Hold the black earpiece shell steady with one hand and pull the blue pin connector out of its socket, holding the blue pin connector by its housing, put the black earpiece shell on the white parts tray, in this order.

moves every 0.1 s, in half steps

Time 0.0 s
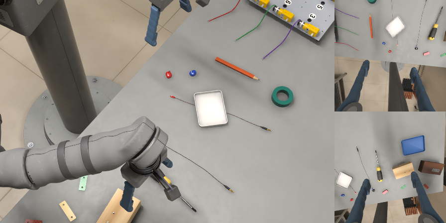C564 R490786336500600500435500424124e410743332 L502771438500600500435500424124e530704516

R500500500500500500460 L500500500500500500460
R501504506503500500460 L497506495500500500460
R500512513508498499460 L493518487500500500460
R500526528518496497460 L484540469500500500460
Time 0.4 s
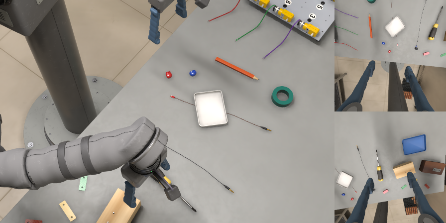C564 R490787337500600502436502424090e410743332 L502772437500600500435500424084e530704516

R499544546529492496460 L473566450500498500460
R499558561541490494460 L463586434500498500460
R499568571546488494460 L456602423500498500460
R499570577550488492460 L456608418500498500473
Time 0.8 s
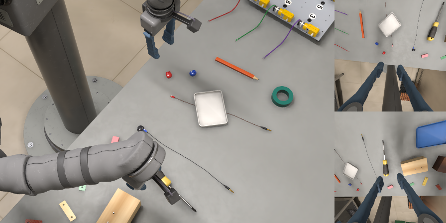C564 R490796347502597525441522422027e407752333 L496787426500600501436501423034e530713501

R498572578550486492470 L454610417
R498572578553486492500 L454612414497498500500
R500572580553486492500e491574521 L454612414
R498570581553488492500e494576526 L454614414497498500500
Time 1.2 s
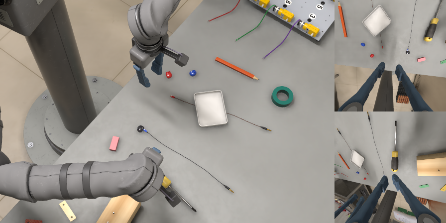C564 R490806358503588548447542426013e406759335 L490802414500600501437501423034e527721489

R498570581552488493500 L454616414
R498570578550488492500 L453620415498498499500e454590414
R498568576549488493500 L454622417
R497558564543490494500 L460610429497498500500
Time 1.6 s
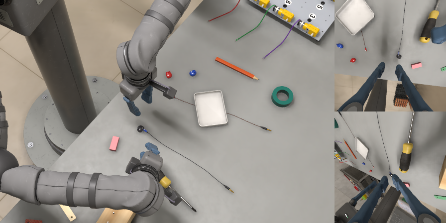C564 R490817370502572569453562437013e406771339 L483820402500600501437501422034e520734475

R498546550533492494500 L470588445
R499530533521496496500 L481558464496498499500
R500516518513498497500
hold
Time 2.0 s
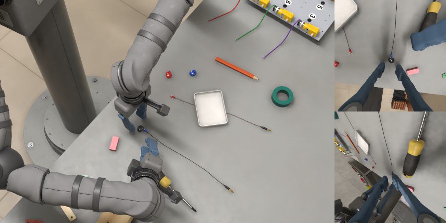C564 R489821375502563578456570444013e407777342 L479829396500600500438500421034e514742469

hold
L498502499500500500500
hold
L500500500
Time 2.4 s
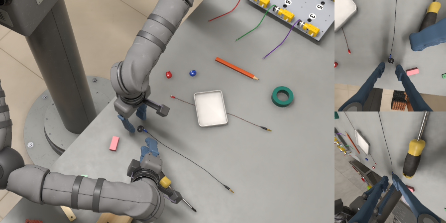C564 R490822375502562578456571445013e407777343 L479829396500600500438500421034e514742468

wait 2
L504506498
L505514497500502500500
L509524495
L511530493
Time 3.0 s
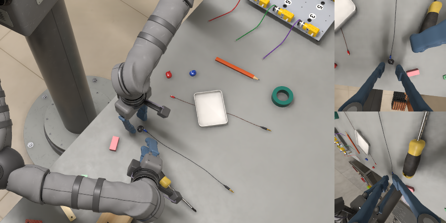C564 R490822375502562578456571445013e407777343 L480831395500600500438500422034e514743468

L511530493
L511528493
L507522495
L505516497
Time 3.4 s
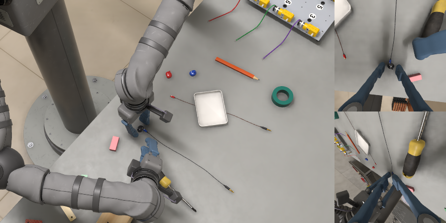C564 R490822375502562578456571445013e407777343 L481835394500600500438500422034e513746468

hold
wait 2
R500500500 L503508497500500500490
L503508497500500500490
L503508497500500500490
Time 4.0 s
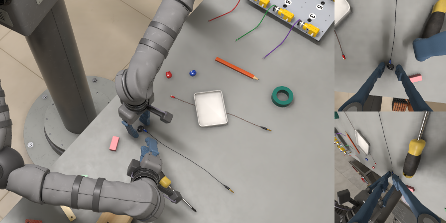C564 R489821375502562578456571445013e407777343 L482836394500600500438500422030e513746467

L501508498500500500490
L502506501500500500495
L503506503500500500500
hold
hold
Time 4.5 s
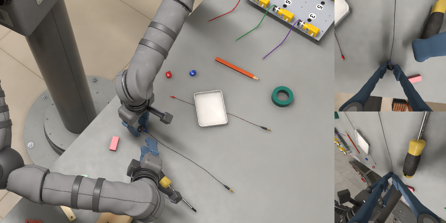C564 R489821375502562578456571445013e407777343 L481836394500600500437500422021e512746467

L502502501496500502500
L502498501493500505500
L503490500487500510500
L503482500480500515500
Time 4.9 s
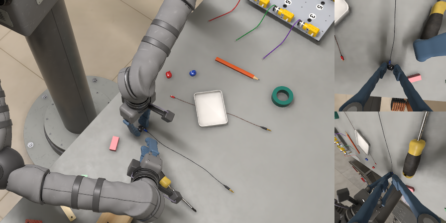C564 R490822375502562578456571445013e407777343 L482835394497600496437495422020e514747469

L501476498472500521500
L501476498467500528500
R501502506 L501480498465500531500
R501506511 L503482497463500529500e539562598
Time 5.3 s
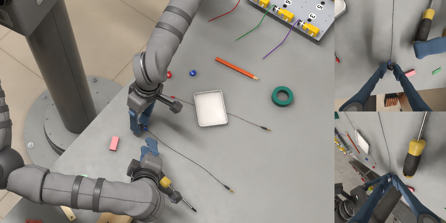C564 R490822376502562578456571445013e407777343 L482832393484597480439474425021e521751481

R503512525 L501484496463500529500
R504516534 L503486497463500529500
R504520542 L503486497462500531500
R505520545499502502500 L503486497462500531500
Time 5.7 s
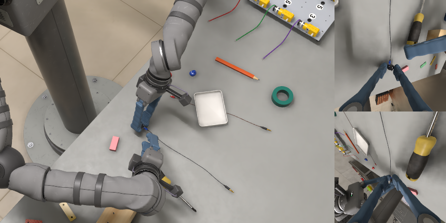C564 R490824380502562578456571445013e407779344 L482830393469587462445451432020e525761495

R504516539 L503486497463500529500
R504512529 L504486498465500528500
R502508517 L504488498471498523500
L504492498478498518500
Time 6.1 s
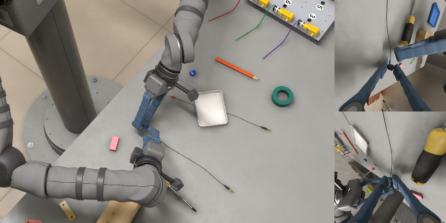C564 R491826385502563578455570445013e407781345 L482828393458575448453433442020e525770507

L503496500
hold
L502500501496500502500
hold
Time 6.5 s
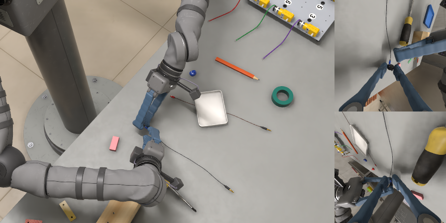C564 R491826385502563578455570445013e406781345 L483827393456571445456429445020e524773511

hold
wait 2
R497506510
R496512520
R494518529
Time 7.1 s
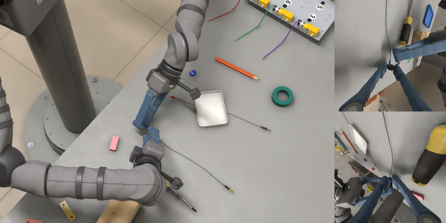C564 R490827386502563578455570445013e406782345 L483827393455570445456429445020e524774511

R495518532
R496516527
R495512522
hold
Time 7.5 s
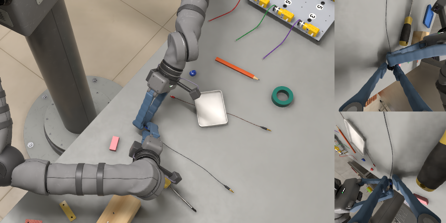C564 R490829391502563578455570445013e405784346 L483827393455570445456429445020e524774511

hold
R499502502
hold
R500500500500498500487
R500500500
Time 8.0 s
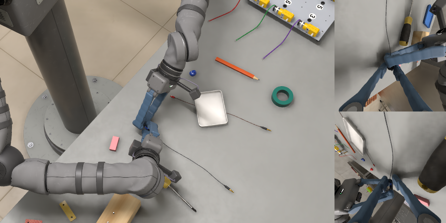C564 R489830391502563578455570445013e405784347 L483827393455570445456429445020e524774511

hold
hold
hold
hold
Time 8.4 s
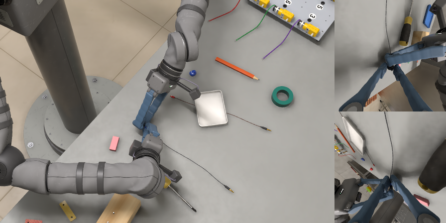C564 R489830391501563578456570444002e405784347 L483827393455570445456429445020e524774511

L500500500500500500503
hold
L498500499
L497502497
hold
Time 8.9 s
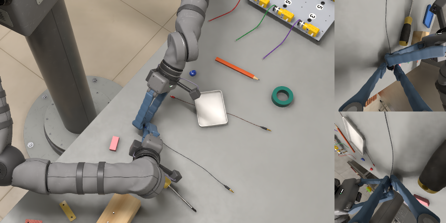C564 R489830391501563578456570444002e405784347 L483827392455570445456429445023e524774511

hold
hold
L500500500500500500490
hold
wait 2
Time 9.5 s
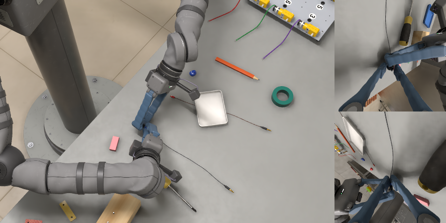C564 R489830391501563578456570444002e405784347 L482828392455571445456429445023e524774511

hold
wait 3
R501500498
R504500498
R507500495
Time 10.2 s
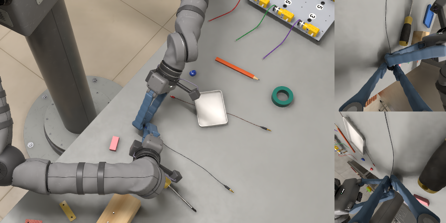C564 R490830391501563578456570444002e405784347 L482828392456571445456429445020e524774511

R512500492
R516500490 L497500500
R519500487 L496500502500500500508
R517500488
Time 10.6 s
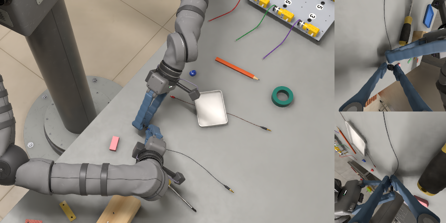C564 R492829390501563578456570444002e408783347 L482828392456571445456429445020e524774510

R512500492 L500500500500500500500
hold
hold
hold
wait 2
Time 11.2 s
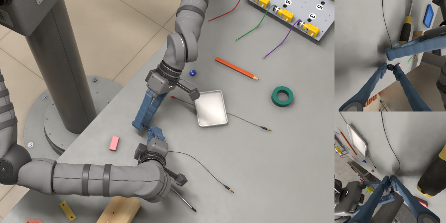C564 R493829389501563578456570444002e409783347 L482828392455570445456429445021e524774510

hold
L508494509
L518486522
R500500500498502499500 L537476537504500498500
R499502502496504499500 L552470550507500495500
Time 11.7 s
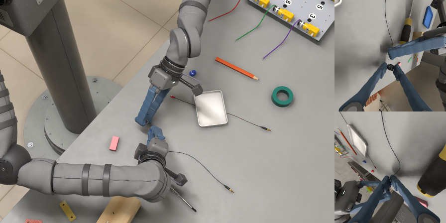C564 R493829389502563578456570444002e409783347 L485826396456571445456430445021e525773513

R496504502488506498500 L568476550513500490500
R495506503483508499500e474506497 L576484543521500484500
R493508502476510498500 L580496534528502479500
R493510502471512497500 L587506527534500474500
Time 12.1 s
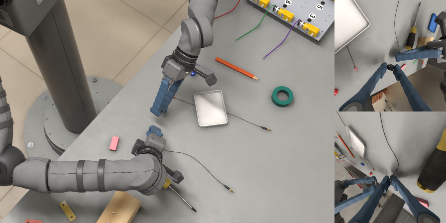C564 R492830389505570571454565440002e406784346 L497823402462580453450439438021e529764516

R492510504468514495500 L589512523538500472500
R492510504468516495500 L593514519538500469500
R492510504468516495500 L591512518538500469500
R492510504468516495500 L591512518538500469500
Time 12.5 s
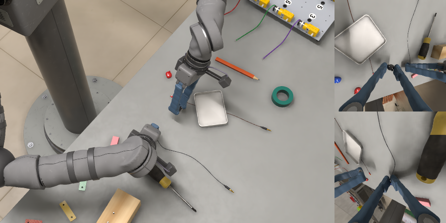C564 R491832390512581558450555433002e400783345 L510825405475592469442461429021e531753508

R492510504467514496500 L591512518538500469500
R489510504467514496500 L590512519538500469500
R490510502467514496500 L589512518538500469500
R490508502470514496500 L584512517535500472500
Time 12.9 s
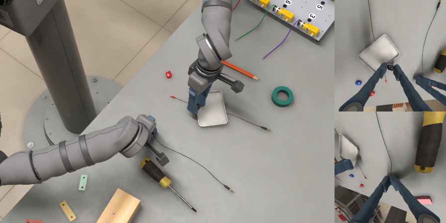C564 R489834390518590539445543428002e397782344 L526828408492599491438487423021e529742495

R492508504473514496500 L570514513530500476500
R495506503477512497500 L554518510522500482500
R496504502481508498500 L531526507513500487500
R497502500487506500500 L517532504
